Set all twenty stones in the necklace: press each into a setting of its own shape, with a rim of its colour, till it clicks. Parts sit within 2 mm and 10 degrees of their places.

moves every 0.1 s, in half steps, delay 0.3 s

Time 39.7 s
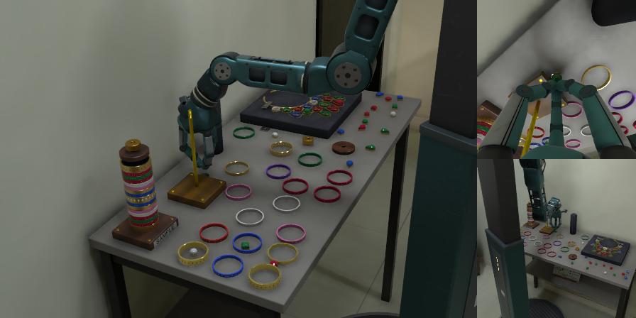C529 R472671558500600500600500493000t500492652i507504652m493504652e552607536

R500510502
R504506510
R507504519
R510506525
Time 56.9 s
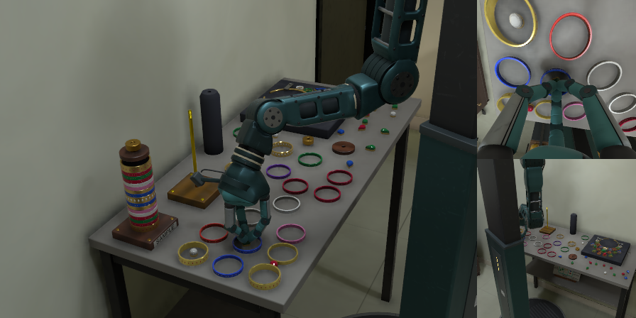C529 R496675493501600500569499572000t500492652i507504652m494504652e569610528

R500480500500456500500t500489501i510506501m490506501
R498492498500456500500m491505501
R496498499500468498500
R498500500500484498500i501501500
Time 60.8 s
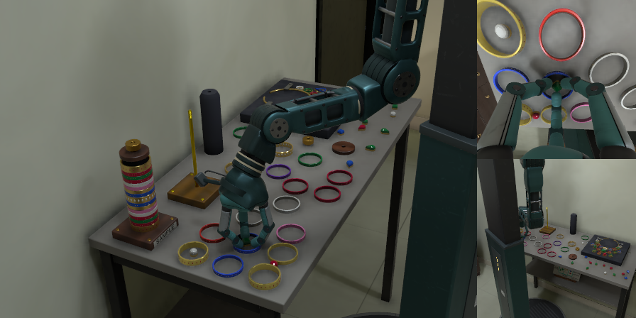C529 R496678493500600501582499558017t500484652i514508652m485508652e570610528

Rt500506497i492495495m508495495
hold
hold
R500470502500496502500
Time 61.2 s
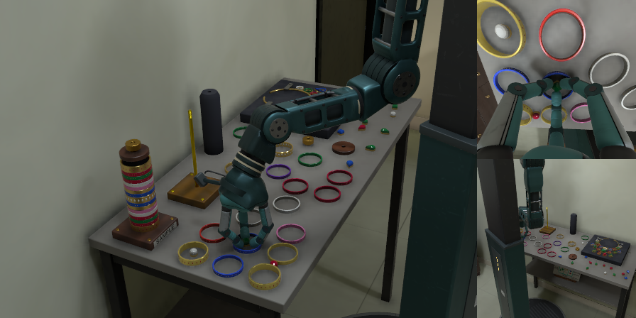C529 R496678493501600500582499558014t500485652i513507652m486508652e570610528

R501438508499486504500
R501422532499464506500
R502430562499442506500
R503454587501426508500
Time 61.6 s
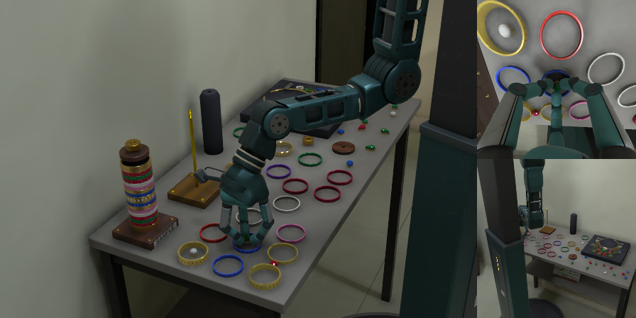C529 R496672494499600500579501561014t500485652i513507652m486508652e572610529

R503480599504420512500
R506494604508416515500
R509498608513416518500
R511498610519418521500
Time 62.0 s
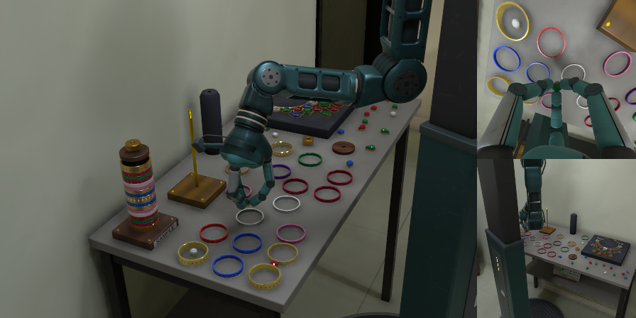C529 R497662510492600499541504591014t500485652i513507652m486508652e574610529

R513496611526418526500
R517496611539420528500
R521496608549424531500
R522498606556426520500
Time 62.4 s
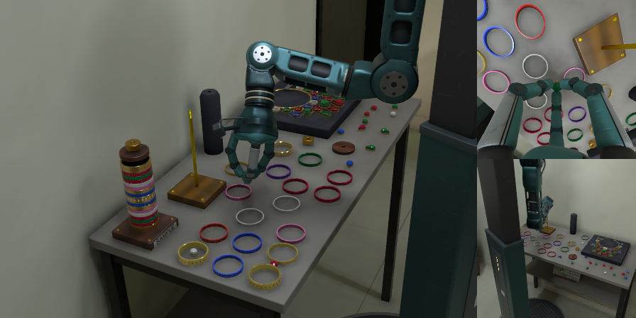C529 R498661533475597502481493598014t500485652i513507652m486508652e572610529

R522498606559430505500
R521498608564432492500
R521498610562432482500
R523500612553428465500
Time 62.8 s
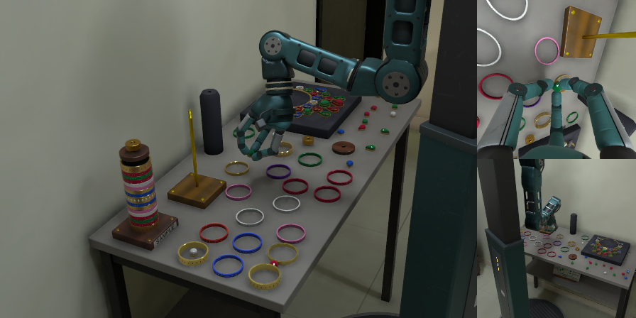C529 R502660556455588516438457566014t500485652i513507652m486508652e575610528

R525502609543428451500
R525502609527424441500
R525504611513418437500
R528502613505414443500
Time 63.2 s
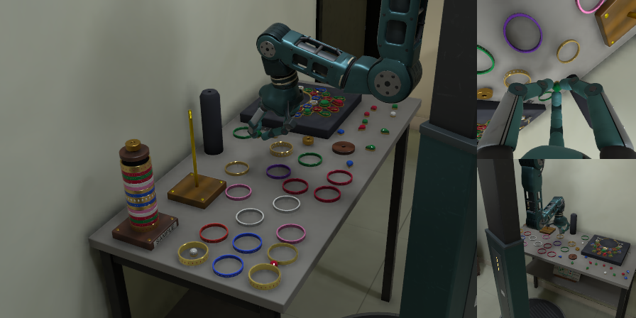C529 R507660576460588526412455515014t500485652i513507652m486508652e572610529

R531502611501410451500
R535502610500406462500
R537500610497404470500
R539500607497410478500
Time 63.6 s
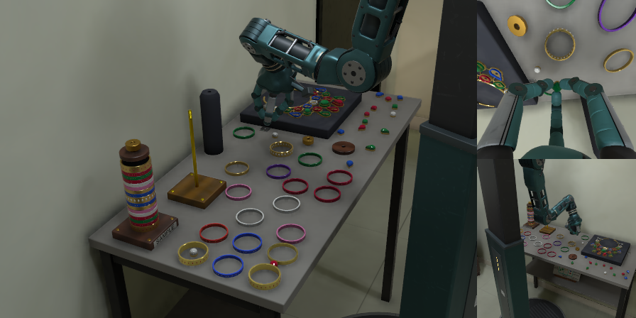C529 R514661601487598513414496449014t500485652i513507652m486508652e558608542

R539500605496420484500
R534502590496434490500
R525502567495448495500
R514502538497468496500
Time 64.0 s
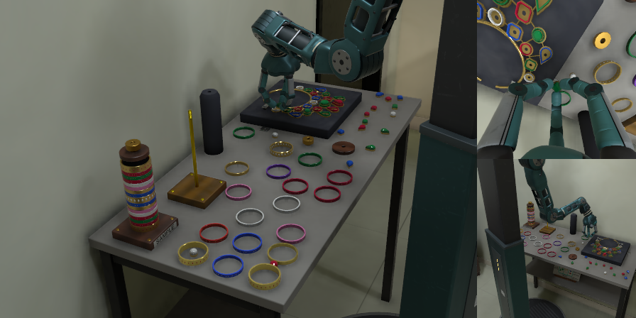C529 R523661622498600503462502407014t500485652i513507652m486508652e557605551

hold
hold
hold
hold
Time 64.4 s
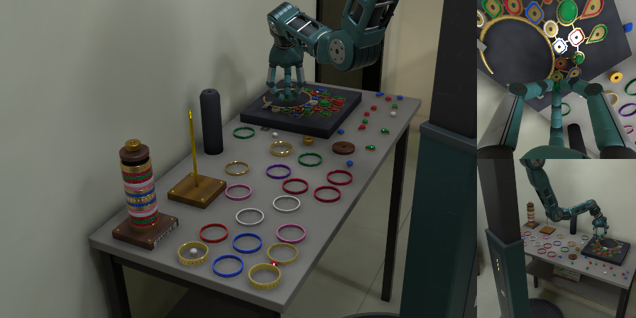C529 R527662631501600500486500401014t500485652i513507652m486508652e557604557

hold
R498518500
R498536500
R498536500
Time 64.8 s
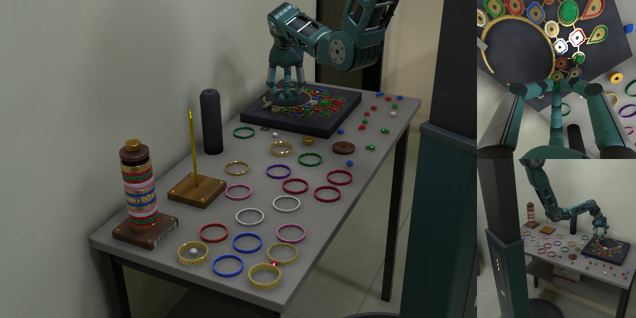C529 R527662631501600501486501401014t500485652i513507652m486508652e557604556

R500524500
R500516500
R500512500
hold
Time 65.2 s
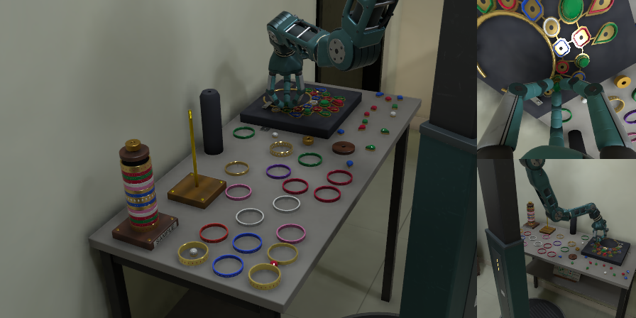C529 R527668631501600500486501401014t500485652i513507652m486508652e557604557

Ri494497497
hold
hold
R500500500
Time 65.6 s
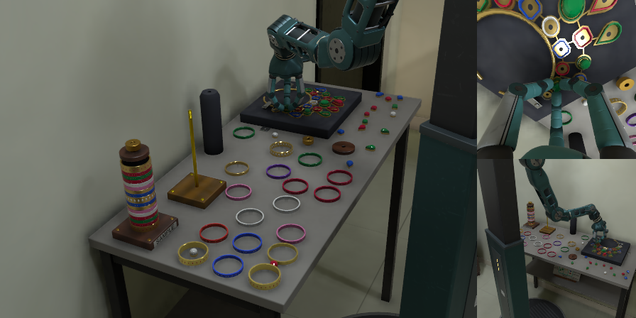C529 R527669631501600501486501401013t500485652i512507651m486508652e556604557

hold
hold
hold
R500502500t500503498i496498498m504497498
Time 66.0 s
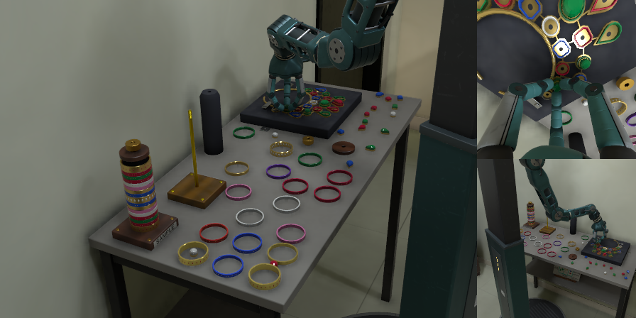C529 R527669631501600501486501401014t500485652i513508651m486508652e557604557

R500502500500502500500t500501500i499500500m501500500
Rt500499500i501500500m499500500
Rt500498500i501501500m499501500
Rt500498500i502501500m498501500
Rt500498500
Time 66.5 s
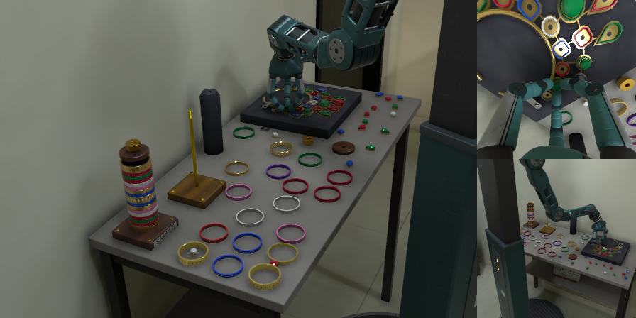C529 R527670631501600501485501401016t500484652i514508652m485508652e556604557

R500494500
R500490500t500498500
R500492500i501501500
Rm499501500
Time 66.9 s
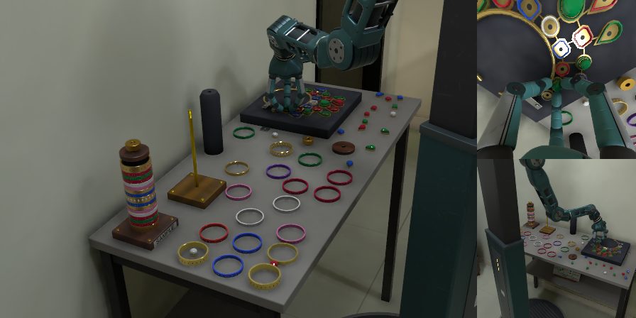C529 R527669631501600501485501401020t500482652i516509652m484509652e556604557

Ri501501501
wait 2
R500490500t500504500i496498500m504498500
R500482498i495497500
R501486496t500504500i495497500m504498500
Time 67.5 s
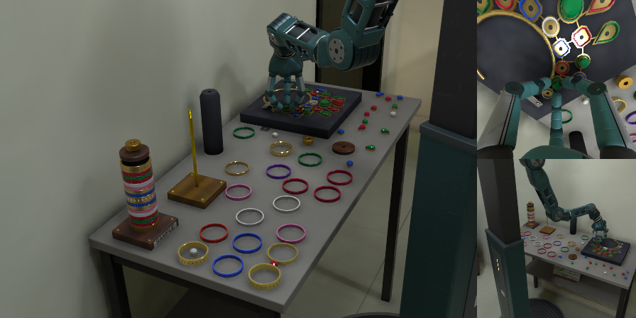C529 R527668631501600500485501401023t500480652i517510652m483510652e557604557

Rt500504500i495497500m504497500
Rt500504500i495497500m504498500
Rt500504500i495497500m504497500
Rt500504500i495497500m505497500
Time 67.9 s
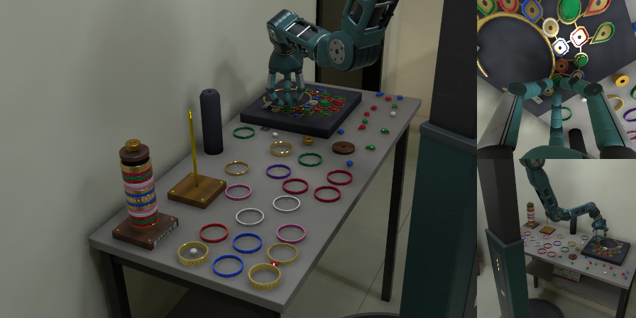C529 R527666631501600501485501401015t500484652i513508653m486508652e557604556

R500504500t500504500i495497499m505497500
R500512498t500505500m505497499
R502518498t500505500i497498499m504497499
R503522495t500505497i492495495m508495495
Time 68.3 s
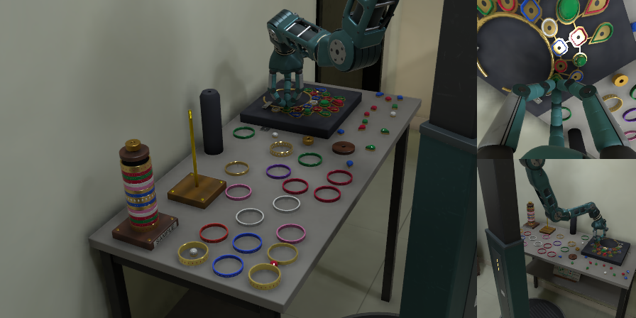C529 R527666631501600500485501401002t500490652i507504653m491505653e557604556

R503530495i490494495m509495495
R503534493
R505536495
R503538495
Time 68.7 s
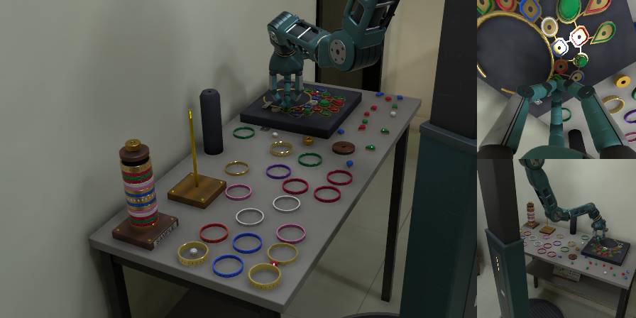C529 R527667631500600502485502401000t500492653i507504653m492504653e557604556

hold
hold
R502510498
R498486498
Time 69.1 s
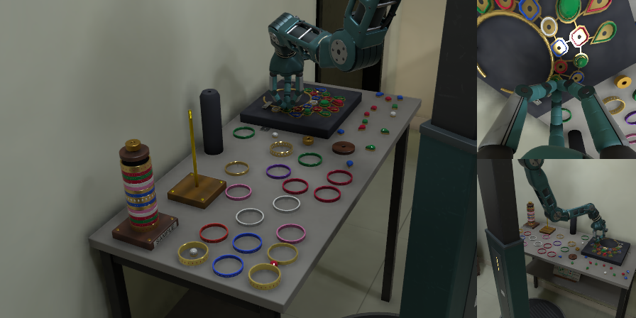C529 R527667631500600502486502401000t500492652i507504653m492505653e557604556

R489474479498498498500i491495495
R478468451500494500500t500505497i491495494
R470480414500490500500t500506497i490494493m510494494
R461492393502486500500t500507497i489494493
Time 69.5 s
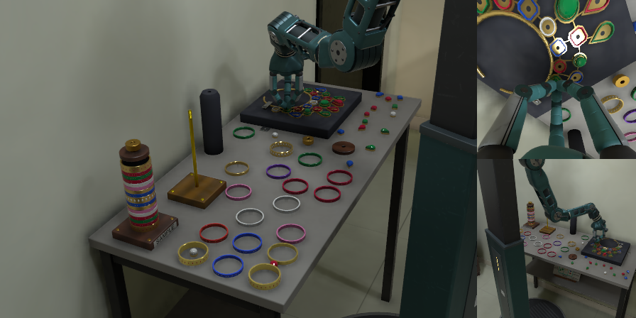C529 R526666631501600500485500401000t500492652i506503653m493504653e557605555

R456502383500482500500t500508496i488493492m512493493
R452504384498482500500t500509496i487492492m513493492
R454504388498480500500t500509495i486492491m514492491
R454502386498478500500t500503498i493496496m506496496
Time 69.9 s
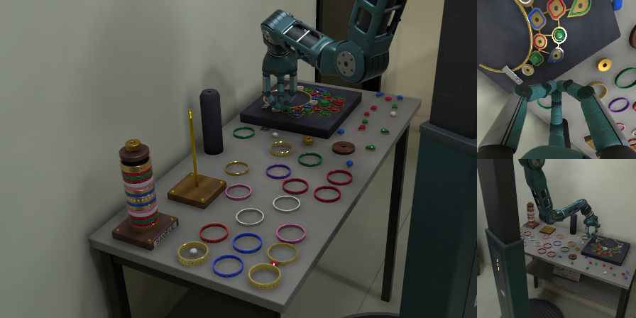C529 R521662615501600501492501400000t500492652i506503653m493504653e560607545

R456502383498476500500t500502499i495497497m504498497
R454502384498474500500t500502499
R454502384498472500500t500502499i495497497
R452502384498470500500
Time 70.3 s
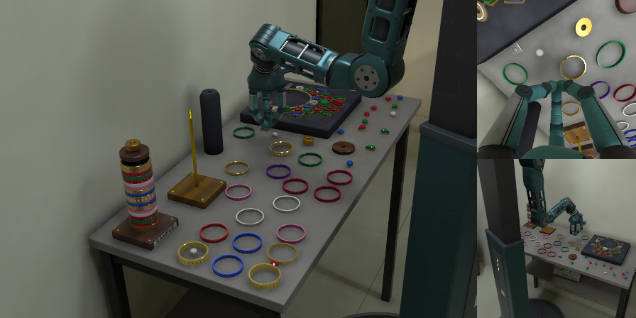C529 R509663587501600501509501400000t500492652i506503653m493504653e567610533

R452502384498470500500
R454502384498468500500
R453502382496470501500
R451502382496472501500
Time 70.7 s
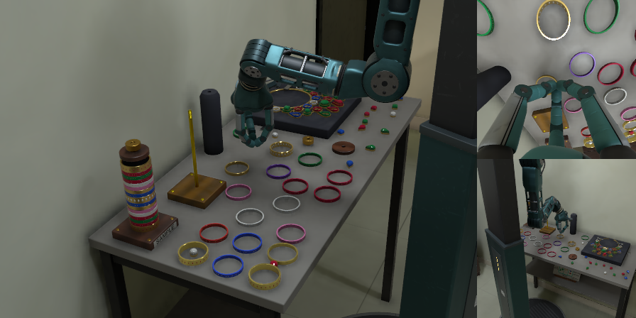C529 R500663562501600502530501405000t500491652i506504653m493504652e569610530

R451502382498472500500
R452502384498472498500i495497497
R452500384498476498500
R451500382498478500500
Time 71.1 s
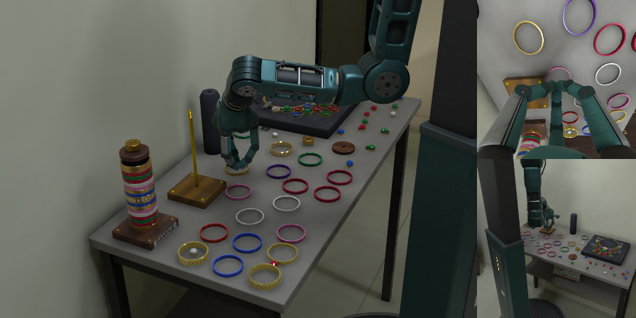C529 R491663541501600502547501412000t500491652i506504653m493504652e565610529

R453502382498482500500
R454502384498484500500m504498498
R454504386498484500500
R457512391498486500500
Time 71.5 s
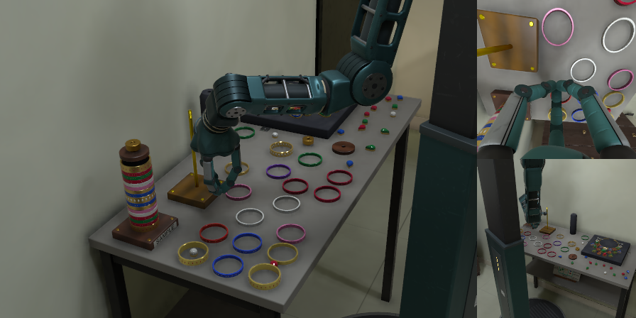C529 R480664513501600502564501423000t500491652i506504653m493504652e551607520

R469530420498492500500
R483542456i496497497
R493530483
R497510496
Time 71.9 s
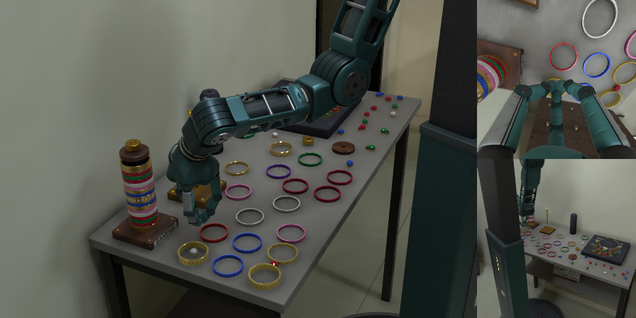C529 R471666489501600502572500430000t500491652i506504653m493504652e538600508

hold
hold
hold
hold
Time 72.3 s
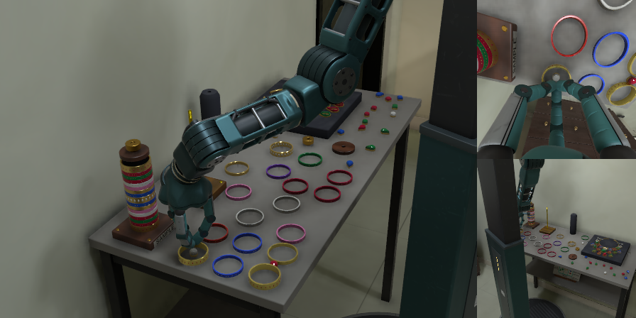C529 R470671485501600501572500431000t500491652i506504653m493504652e536598506

hold
R503510504498500502500
R503518508
R503520508
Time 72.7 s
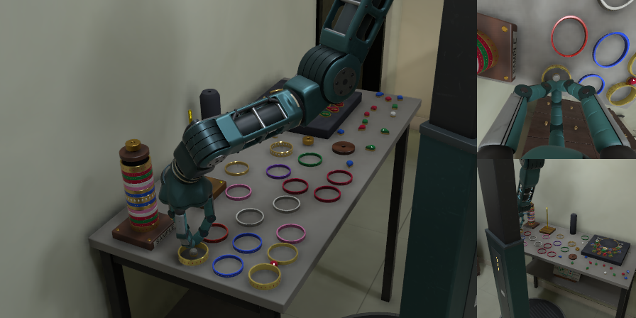C529 R470671485501600501572500430000t500491652i506504653m493504652e536598507

R501518504
R500514500
R500510498t500503499
R499504496
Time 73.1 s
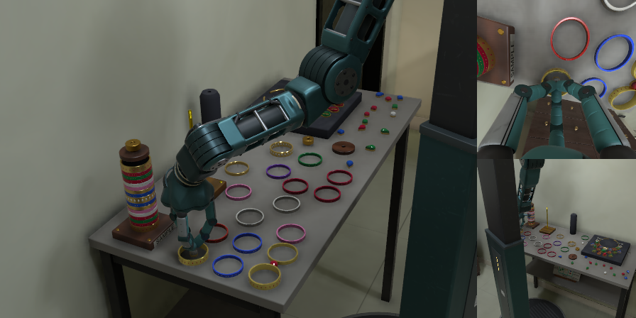C529 R470674487500600500572500431000t500491652i506504653m493504652e537599507

R499502494t500505498i492495496m507496496
R499502494
hold
Rm508496496
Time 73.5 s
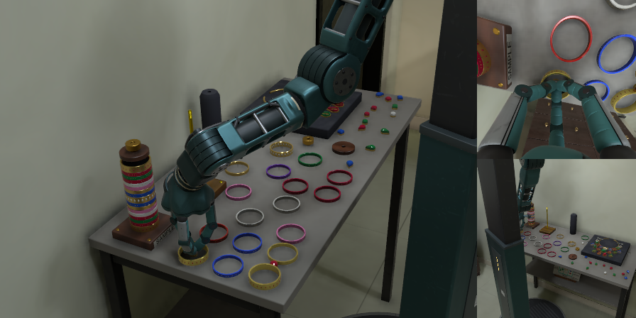C529 R470676486500600500572500430000t500492652i507504653m493504652e536598507

hold
Ri492495495
Ri491495495
R502500502
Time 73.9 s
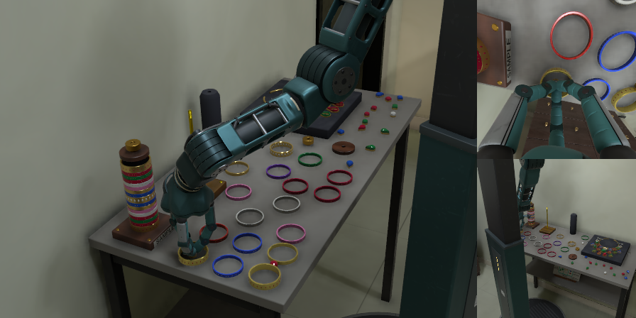C529 R470676485500600500572500431000t500492652i506504653m493504652e536598506

R502488502500498500500t500501499i496498497m504498498
R500474500500496500500t500494500i504503499m496502499
R498468500500490500500t500489500i510506500m491505500
R500474502500486500500i510506500m491505500
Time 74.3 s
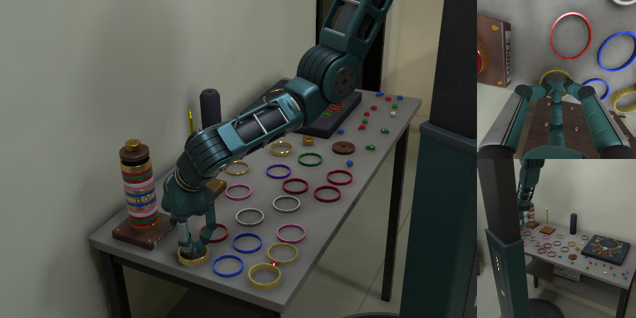C529 R470675486500600500572500431000t500492652i506504653m493504652e537599507

R500486500500488500500m493504501
hold
R500500500
hold
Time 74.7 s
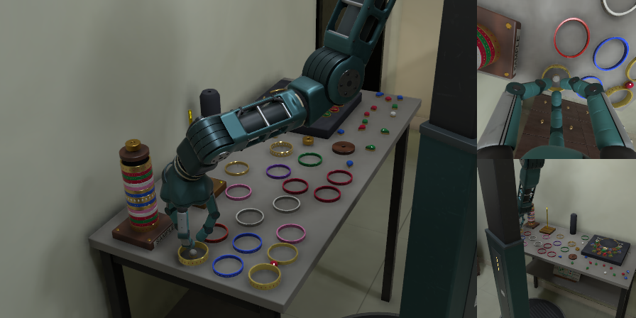C529 R470670486500600500577500436018t500482652i515509652m485508652e539600508

hold
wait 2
R497512505508500511500
R493522507518500522500
R496528503520500527500
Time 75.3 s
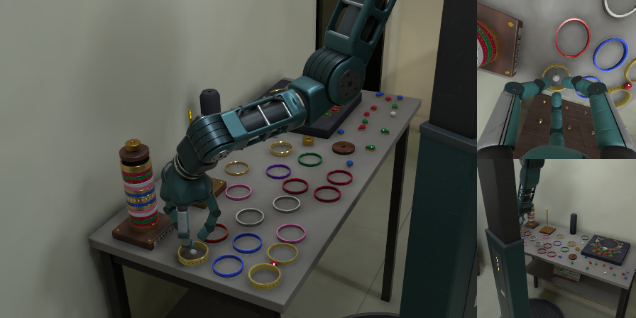C529 R470670486500600500578500437022t500481652i517510652m483510652e539600508

R500524498520500525500
R504522497515500518500
R502516498508500511500
R500510500
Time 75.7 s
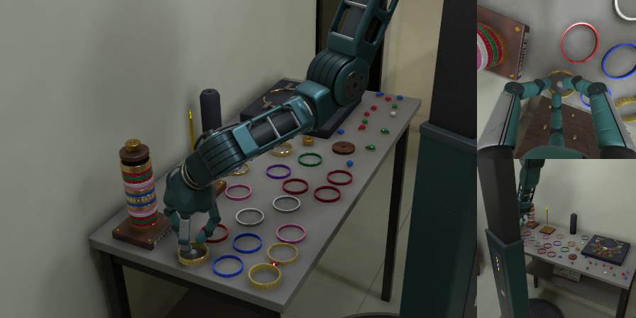C529 R468673487487599510577516438022t500481652i517510652m483510652e541601507

R500508502
R500508502m498501501
hold
Ri503502502m497502501
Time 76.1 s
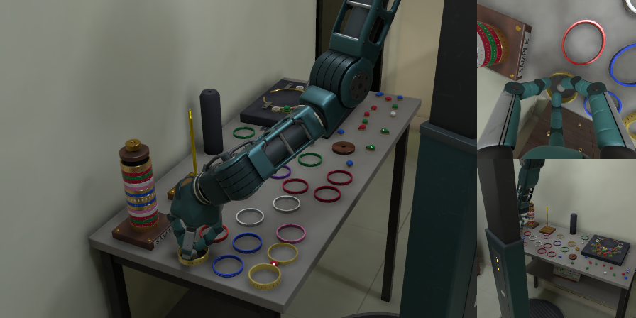C529 R468676486478596517575528440020t500481652i515509652m485509652e541600504

Rm496502501
Rt500502500i501500501m500500501
Rt500504500i498499501m502499501
Rt500504500i498499501
Rt500499500i497498501m503498501
Rt500499500i501500500m504498500
Rt500503499i497499498m502499498
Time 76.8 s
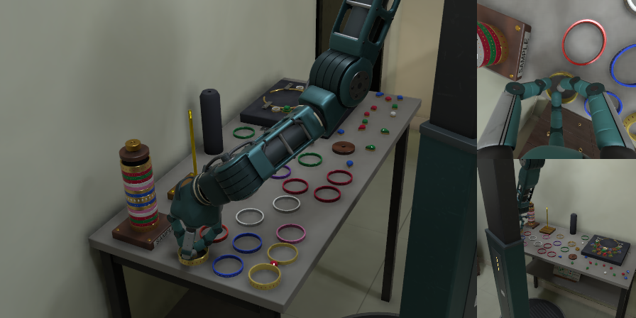C529 R468677486478596517575528439017t500482652i514508652m486508652e541600504

Rt500506498i493496496m506497496
hold
Rt500507498i493496497m506497497
Ri493496496m507496496
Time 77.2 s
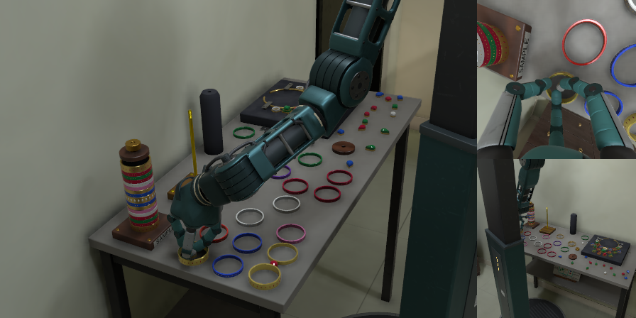C529 R468677487478596517575528440014t500483652i513508652m489507652e541600504

hold
Rt500506497i493496496
hold
hold
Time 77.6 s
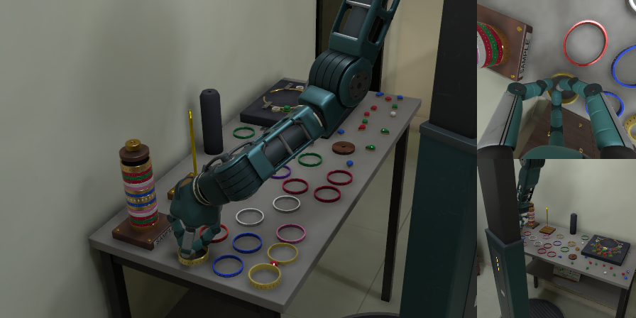C529 R468676487477596517574528439012t500484652i512507652m489507652e541600504

hold
hold
hold
hold
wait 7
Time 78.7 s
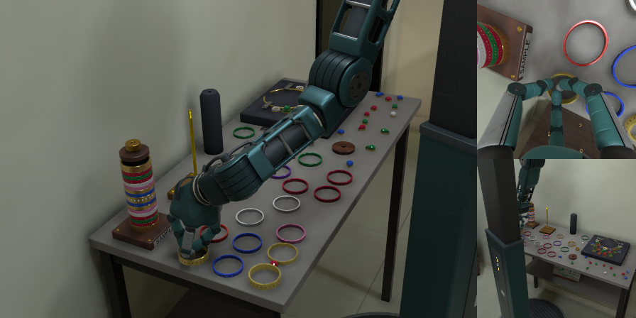C529 R468677487478596517574528439012t500484652i512507652m489507652e541600504

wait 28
R506502499
R506498499
R504492499
R504484499
R504474499
R502470500
R500480502
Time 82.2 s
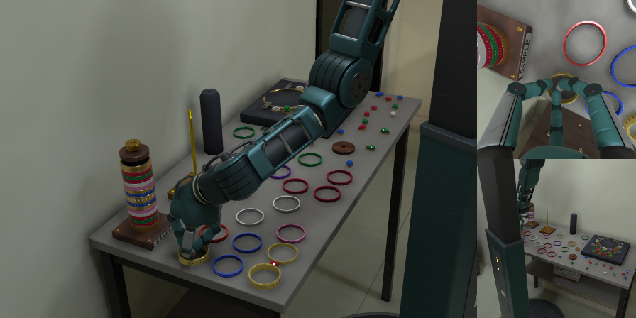C529 R468676487478596517575528439009t500488650i512507652m489507652e542600505

hold
hold
hold
hold
